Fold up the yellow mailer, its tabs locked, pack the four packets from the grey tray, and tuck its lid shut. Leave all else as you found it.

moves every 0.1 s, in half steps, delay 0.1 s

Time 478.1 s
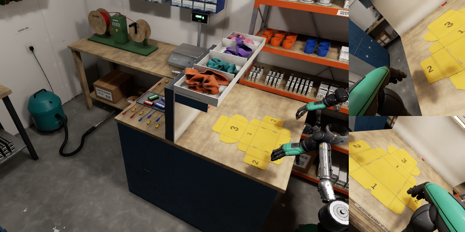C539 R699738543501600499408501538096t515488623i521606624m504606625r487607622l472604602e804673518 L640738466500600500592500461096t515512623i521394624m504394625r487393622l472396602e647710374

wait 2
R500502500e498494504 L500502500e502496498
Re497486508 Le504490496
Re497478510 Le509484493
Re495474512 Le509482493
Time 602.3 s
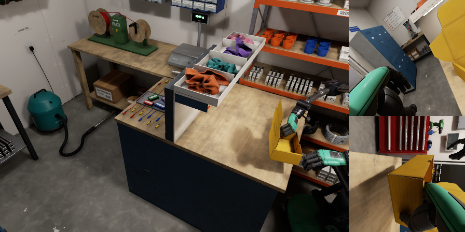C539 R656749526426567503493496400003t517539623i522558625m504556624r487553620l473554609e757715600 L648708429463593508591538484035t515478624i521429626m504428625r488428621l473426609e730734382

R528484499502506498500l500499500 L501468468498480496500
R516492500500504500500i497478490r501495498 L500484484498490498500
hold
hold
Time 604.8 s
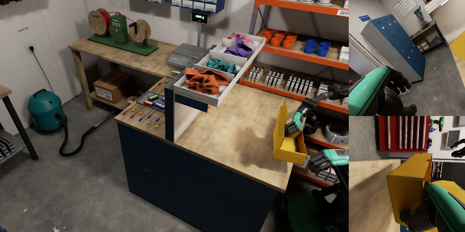C539 R660747525426567505491497400002t516539623i520558625m502555624r488553620l473553609e764728593 L648704425464593504593536493035t515478624i521429626m504428625r488428621l473426609e721743412

Ri501476488e515572435
R500498500e514568427
Re511564421
Rt501534481i500477489e507560416
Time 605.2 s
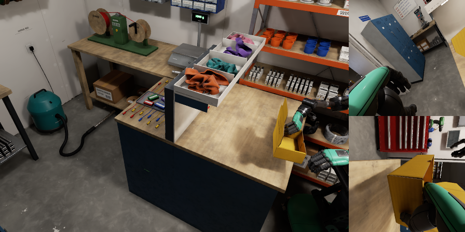C539 R660747525426567505491497400002t516539623i520558625m502555624r488553620l473553609e766743577 L648704425464593504593536493035t515478624i521429626m504428625r488428621l473426609e721743412

R502500500e503554412
Re500546405
Re494538403
Re491530400
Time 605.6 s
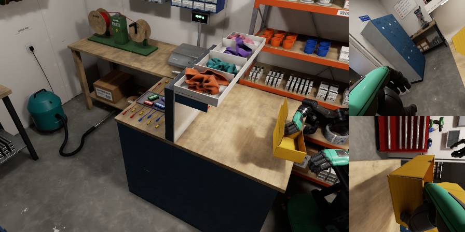C539 R660747526426567504491497400002t515539623i518558625m502555624r488553620l473553609e767753558 L648704425464593504593536493035t515478624i521429626m504428625r488428621l473426609e721743412

R500500500500502498500e487524400 L500500500
Re486514410
hold
hold
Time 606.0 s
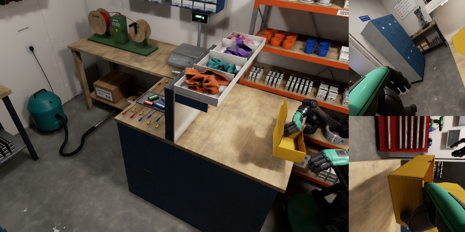C539 R660747525426567505491497400002t515539623i518558625m502555624r488553620l473553609e764756541 L648704425464593504593536493035t515478624i521429626m504428625r488428621l473426609e721743412

hold
Rt500534482i501476488m503486492r500498500l500501500
B501504499
B503511497
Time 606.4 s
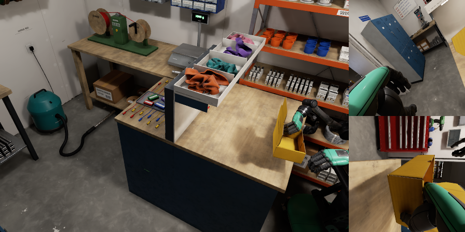C539 R660747526426567505490497400003t515539623i521557625m504555624r488554621l473553609e764756541 L648704425464593504593536493035t515478624i521429626m504428625r488428621l473426609e720743411

Rt500535481i498480490m500486492r501495498l501498499 B506519495
Ri497481491r501494497 B508527494
B510535492
Ri502477489r500496499 B512542490
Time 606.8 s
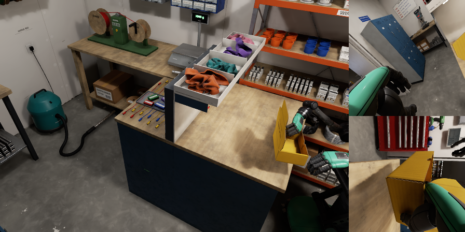C539 R658747520426567506489497401003t514538623i518557625m503555624r488553621l473553608e762756534 L645703420464593504593536491035t515478624i521429626m504428625r488428621l473426609e717743405

B515548488
Ri500478490m503486492l499500500 B516554487
B518559485
B519563484
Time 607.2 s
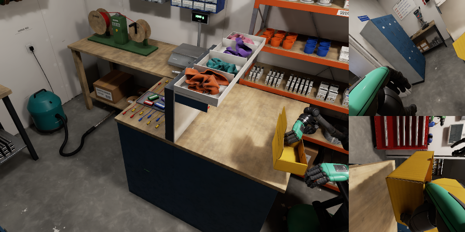C539 R652747504426567509486497401003t514538624i520557625m503555624r487554622l473553608e757756515 L636703404465593505593536488035t515478624i521429626m504428625r488428621l473426609e707743387

Ri500479490m500486492r501494498 B520566484
B520568484
B521568484
Ri501478489 B521568483
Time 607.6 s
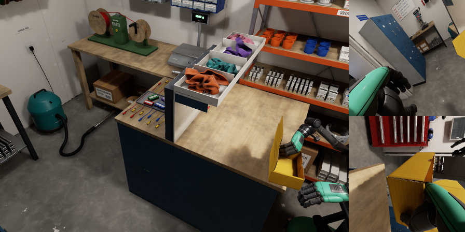C539 R641747480427567513481497402003t514538624i518557625m501554624r487552621l472553608e745756481 L620704380465593507592536483035t515478624i521429626m504428625r488428621l473426609e688743357

B521567483
B520565484
Ri499480490 B518562485
B517558486
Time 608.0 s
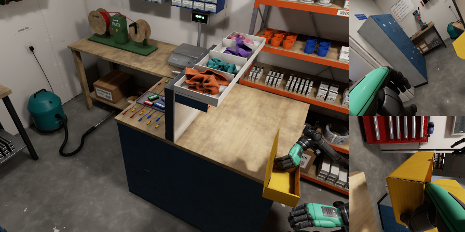C539 R630747458428567516476497403003t514538624i521557625m501554624r487553622l472553608e735756455 L604704360466593509591536479035t515478624i521429626m504428625r488428621l473426609e672743334

B516552487
Ri501478489m504486492 B514546489
B512540490
B510533492
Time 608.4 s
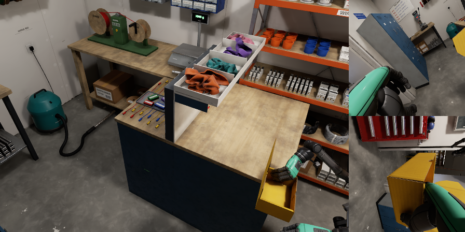C539 R622747443428567519473498404003t514538624i519557625m501554624r487552622l472553608e728756441 L593704346466593510590536476035t515478624i521429626m504428625r488428621l473426609e662743321

Ri499480490m503486492r501494497 B507525494
B504517496
B502509498
Ri496483492 B503505499
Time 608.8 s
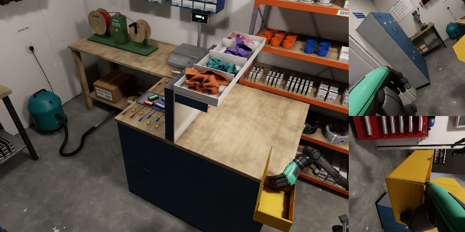C539 R617747435429567520471498404003t515537624i524556624m502554624r487553622l472553608e723756430 L586704338466593511590536474035t515478624i521429626m504428625r488428621l473426609e654743311

B507507498
B513513495
Ri498481491 B519520492
B525527490
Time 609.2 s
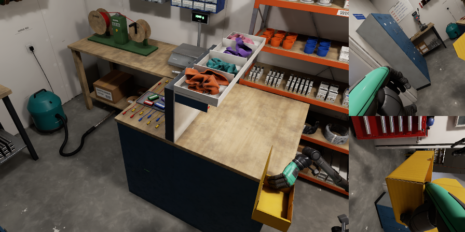C539 R616747435429567520470497405003t514537624i521557625m502554624r487553622l472553608e720756428 L584703339466593511589536473035t515478624i521429626m504428625r488428621l473426609e650743310

B530533488
Rt502536481i501479490 B535538486
B538541484
B541544483
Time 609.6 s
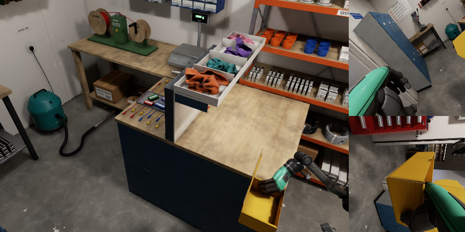C539 R600747427430567523466497406003t514538624i518557624m502554624r487552621l472553608e702756415 L563703332466593512588536470035t515478624i521429626m504428625r488428621l473426609e627743301

B543545483
B544546483
B543546482
B542545483
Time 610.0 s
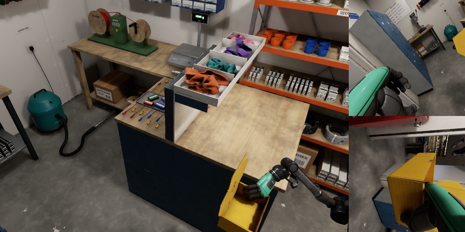C539 R579747419431567527461497408003t514538624i517557624m502554624r487552621l472553608e681756402 L538704326467593514587536465035t515478624i521429626m504428625r488428621l473426609e600743292

B540543484
B537539485
B533535486
B528530489
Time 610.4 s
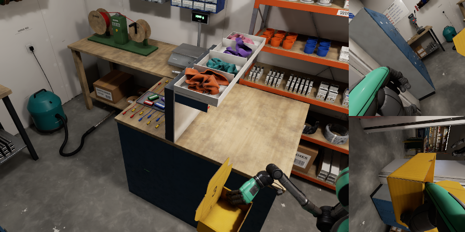C539 R561747413433567530457498410003t514538624i517557624m502554624r487552621l472553608e663756391 L515704322468593516585536461035t515478624i521429626m504428625r488428621l473426609e577743285

B522524491
B516517494
B510511496
hold
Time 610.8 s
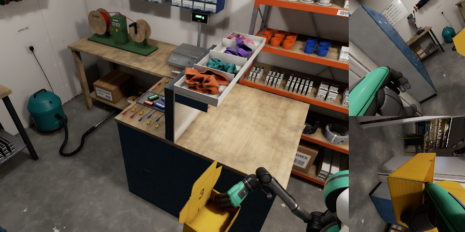C539 R551748410433567532455498411003t514538624i517557624m502554624r487552621l472553608e654756387 L503704321469593517584535459035t515478624i521429626m504428625r488428621l473426609e566743282

B501501499
B502499500
B505500500
B507500500
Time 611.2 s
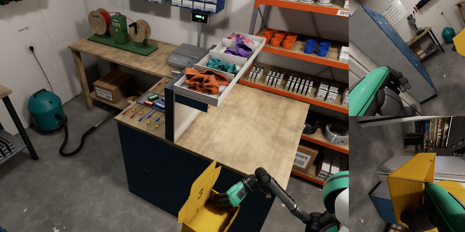C539 R551747411433567532455497411003t514538624i517557624m502554624r487552621l472553608e653756387 L503703321468593517584536459035t515478624i521429626m504428625r488428621l473426609e565743283

B508500500
B510500499
B512500499
B513500499
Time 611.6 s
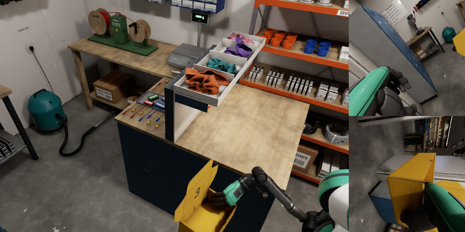C539 R547747412433567532454497411003t514538624i517557624m502554624r487552621l472553608e649756389 L499704323468593517584536459035t515478624i521429626m504428625r488428621l473426609e561743285

B514500500
B517500499
B519500499
B520500499
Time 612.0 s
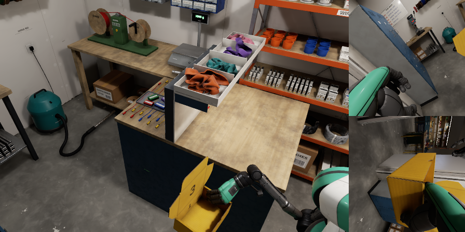C539 R541747415433567532454497411003t514538624i517557624m502554624r487552621l472553608e643756392 L493704326468593517584536459035t515478624i521429626m504428625r488428621l473426609e554743288

B521500499
B523499499
B525499499
B526500499
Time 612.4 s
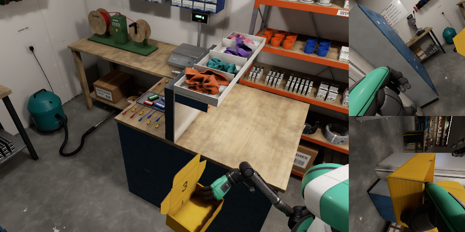C539 R534747419434567532454497411003t514538624i517557624m502554624r487552621l472553608e637756395 L486704330468593517584536458035t515478624i521429626m504428625r488428621l473426609e548743291

B528500498
B529500498
B531500498
B532500499
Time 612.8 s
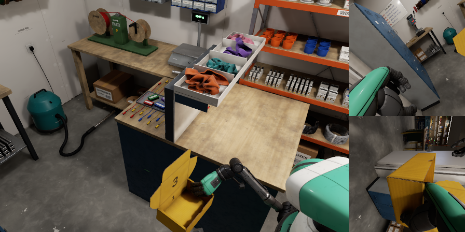C539 R523747426434567533454497411003t514538624i517557624m502554624r487552621l472553608e624756402 L474704337469593517583536458035t515478624i521429626m504428625r488428621l473426609e534743298

B533499498
B535499498
B536500498
B537500498
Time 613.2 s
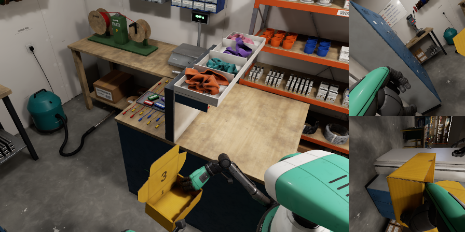C539 R510747433434567533453497412003t514538624i517557624m502554624r487552621l472553608e611756408 L461703344469593517583536458035t515478624i521429626m504428625r488428621l473426609e521743305

B538499498
B540499498
B540500498
B541500498
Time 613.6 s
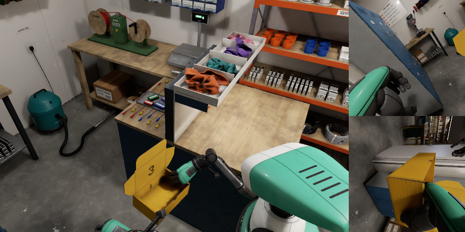C539 R498747440434567534453497412003t514538624i517557624m502554624r487552621l472553608e600756414 L448704351469593517583536457035t515478624i521429626m504428625r488428621l473426609e510743311

B542500498
B543499498
B544499498
B545499498
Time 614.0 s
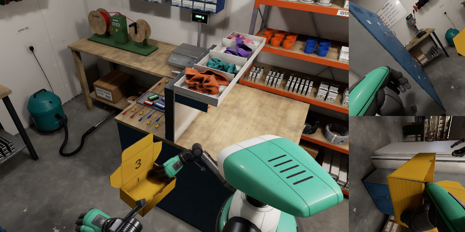C539 R480747450434567534452497412003t514538624i517557624m502554624r487552621l472553608e581756424 L430704361469593518583536457035t515478624i521429626m504428625r488428621l473426609e489743322

B546500497
B546500497
Rt501536481i502478490m503487493r500496498 B546500498
B547499498
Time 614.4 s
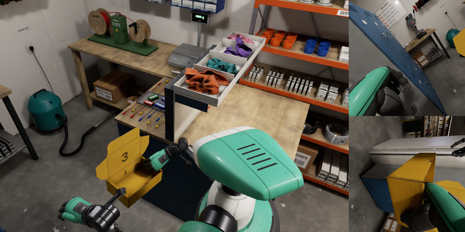C539 R466747458435567534451497413003t514538624i517557624m502554624r487552621l472553608e568756431 L415704371469593518582536456035t515478624i521429626m504428625r488428621l473426609e476743330

Ri501480490m501488493 B548499497
Ri499484493m498489494l501499500 B548499497
B548500498
B549500498
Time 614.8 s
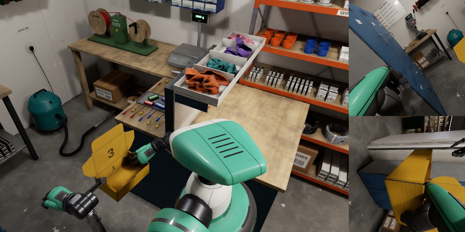C539 R449747469435567535451497413003t514537624i521556625m505555624r486553622l472553609e550756441 L397704381469593518582536455035t515478624i521429626m504428625r488428621l473426609e458743340

B549500497
B549499497
B548499498
B549499498
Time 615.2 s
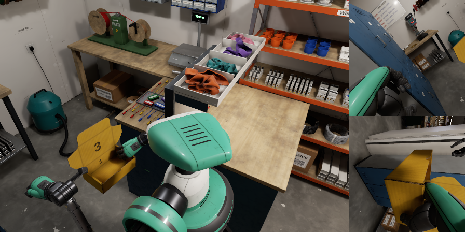C539 R428747481435567535450497413003t514537624i522556625m505555624r486554622l473553609e528756453 L376704394469593518582536455035t515478624i521429626m504428625r488428621l473426609e434743353

B549500497
Rt502536481i498484493 B549500497
B548499498
B548499498
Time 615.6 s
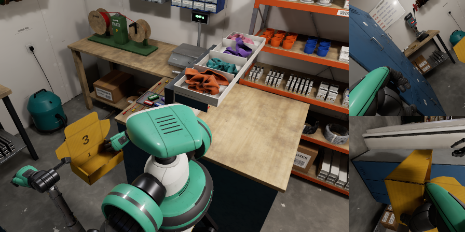C539 R411747491435567536449497414003t514537624i522556625m505555624r486554622l473553609e510756463 L358704405469593518581536454035t515478624i521429626m504428625r488428621l473426609e416743364

B548499497
Rt503536481r502493497l500499500 B547500497
B547500498
B546500498
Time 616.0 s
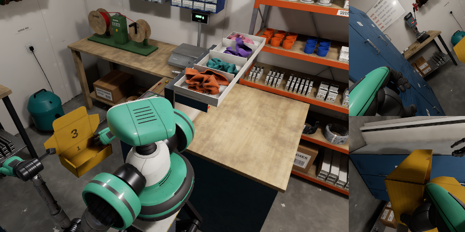C539 R394748502436567536449497414003t514537624i523556625m505555624r487553622l472553609e493756473 L340704416470593519581536453035t515478624i521429626m504428625r488428621l473426609e398743374

B546499498
B545499497
B545499497
B544500498
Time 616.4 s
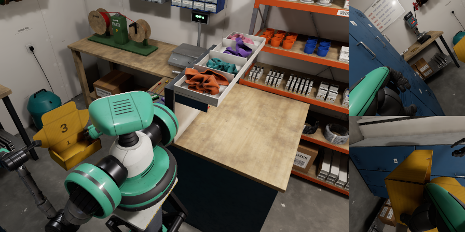C539 R378747513436567537448497415003t515537624i523556625m505555624r487553622l472553609e477756483 L323704427470593519581536453035t515478624i521429626m504428625r488428621l473426609e381743385

B543500498
B542500498
B541499498
Rt504536481r501493496l501500500 B540499498
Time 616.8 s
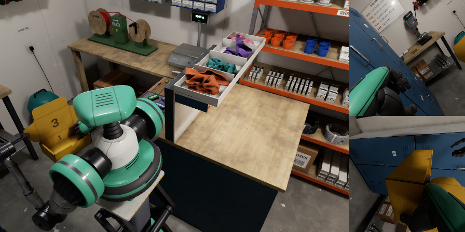C539 R364747521436567537448497415003t515537624i523556625m505555624r487553622l472553609e465756489 L309704436470593519580536452035t515478624i521429626m504428625r488428621l473426609e369743392

B538499498
B537500498
B537500498
B536500498
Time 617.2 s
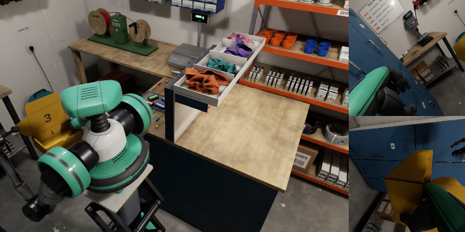C539 R349747531436567538447497415003t515537624i523556625m505555624r487553621l473553609e448756500 L294704446470593519580536452035t515478624i521429626m504428625r488428621l473426609e351743403

B534500498
B533500498
B532499498
B530499499
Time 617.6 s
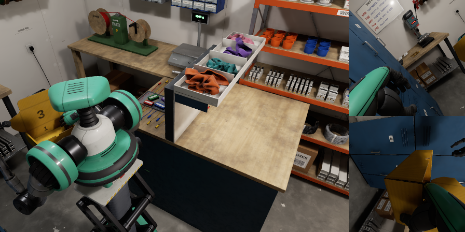C539 R337747539437567538447497415003t515537624i523556625m505555624r487553621l473553609e436756507 L281704454470593519580536451035t515478624i521429626m504428625r488428621l473426609e338743411

B528500499
B527500499
B526500498
B524500499
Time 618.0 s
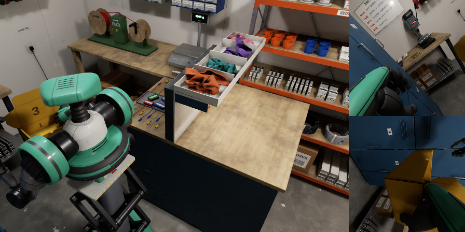C539 R327747546437567538446497416003t515537624i523556625m505555624r487553621l473553609e426756513 L271704461470593520580536451035t515478624i521429626m504428625r488428621l473426609e328743418

Rt505536481l499499499 B523500499
B521499499
B520499499
B518500499
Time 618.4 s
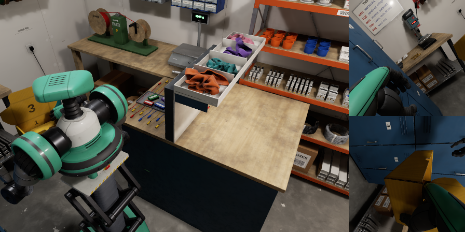C539 R320747550437567538446497416003t516537624i523556625m505555624r487553621l473552608e420756517 L263704466470593520579536451035t515478624i521429626m504428625r488428621l473426609e322743421

B516500499
B514500499
B512500499
B511500499
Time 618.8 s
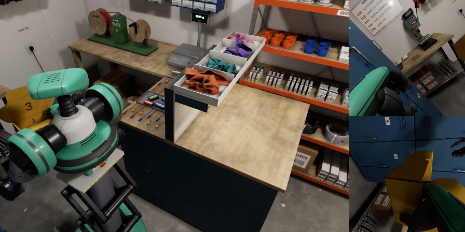C539 R314748554437567539446497416003t516537624i523556625m505555624r487553621l472552608e414756520 L257704470470593520579536451035t515478624i521429626m504428625r488428621l473426609e316743425

B509500500
B508500500
B506500500
B504500500
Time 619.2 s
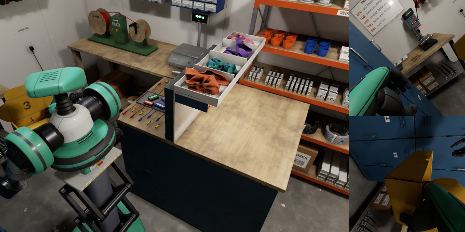C539 R310747557437567539446497416003t516537624i523556625m505555624r487553621l472552608e410756523 L254704473470593520579536451035t515478624i521429626m504428625r488428621l473426609e312743428

hold
B501500498
B503502494
B508504488
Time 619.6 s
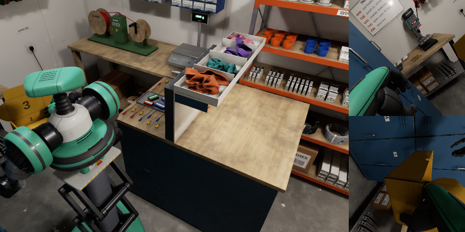C539 R310747557437567539445497416003t516537624i523556625m505555624r487553621l472552608e410756523 L253704473470593520579536450035t515478624i521429626m504428625r488428621l473426609e311743429

B512506482
B516508476
B520510470
B524511464
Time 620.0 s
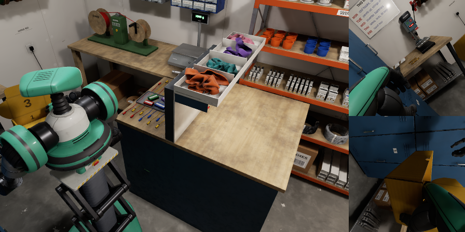C539 R310747562439567543441497420003t516537624i523556625m505555624r487553621l472552608e406756522 L248704482471593522576536446035t515478624i521429626m504428625r488428621l473426609e301743435

B527513459
B530515454
B534516449
B537517445
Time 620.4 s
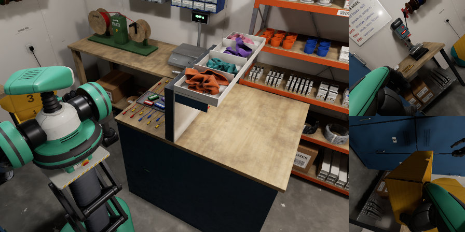C539 R309747571444567549432497427003t516537624i523556625m505555624r487553621l472552608e402756521 L239703498474593525570536438035t515478624i521429626m504428625r488428621l473426609e289743444

B540518441
B542519438
B544519435
Rt505536481i497483492m499488494r501493496 B545520432
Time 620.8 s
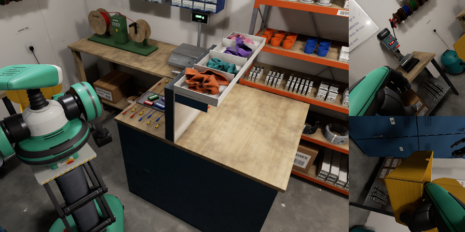C539 R311747588455567559419497441003t516537624i523556625m505555624r487553621l472552608e391756520 L228704530479593529556536425035t515478624i521429626m504428625r488428621l473426609e263743471

B546520430
B547521429
Ri499480491m502490495r501495498 B548521429
B548522428
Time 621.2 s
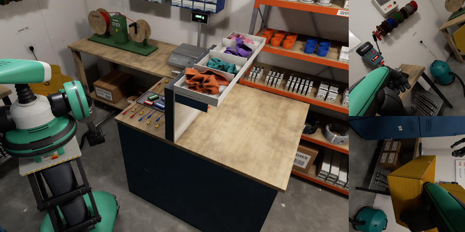C539 R317747605468567567409497459003t516538624i520558625m502554624r487551619l472552608e381756522 L223704565486593533539536415035t515478624i521429626m504428625r488428621l473426609e246743500

B548521428
Ri500478490m502489494 B547521429
B546520432
B545520434
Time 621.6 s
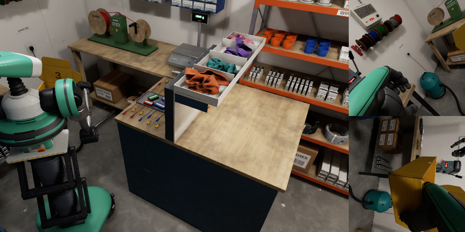C539 R326747621483567572402497480003t517538624i520558625m504554624r487551620l472552608e371756526 L226704602493593535521536409035t515478624i521429626m504428625r488428621l473426609e234743533

B543519436
B541519438
B538518442
Rt502534482 B535517446
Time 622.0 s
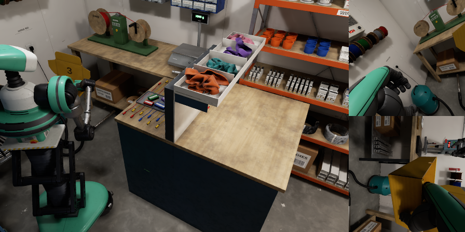C539 R337747633497567574400497498003t517538624i520558625m504554624r488551620l472552608e363756531 L235704633500593536503536407035t515478624i521429626m504428625r488428621l473426609e230743563

B532515451
B530514456
B526512461
B522511466
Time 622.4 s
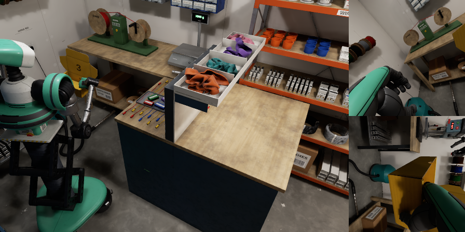C539 R346747640508567574401497513003t517538624i520558625m504554624r487551620l472552608e358756536 L246704655505593535490536407035t515478624i521429626m504428625r488428621l473426609e231743585

B518509472
B515507478
B511505484
B506503490
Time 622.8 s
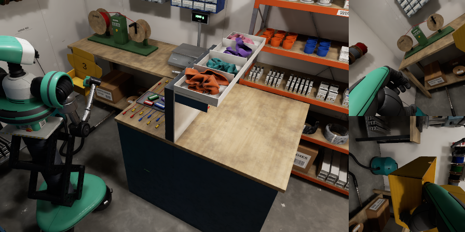C539 R351747643513567573402497520003t517538624i520558625m504554624r487551620l472552608e357756538 L252704665508593535483536408035t515478624i521429626m504428625r488428621l473426609e232743595

B502502495
B502502495
B505504488
B508506479
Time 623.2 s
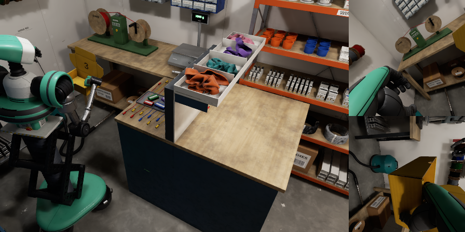C539 R354747643515567573403497522003t517538624i520558625m504554624r487551620l472552608e355756538 L255703668508593535481536409035t515478624i521429626m504428625r488428621l473426609e233743599

Rt501534481m500488493r501497498 B511509471
B514511463
B517514455
Rt502534482m503490495 B519515448
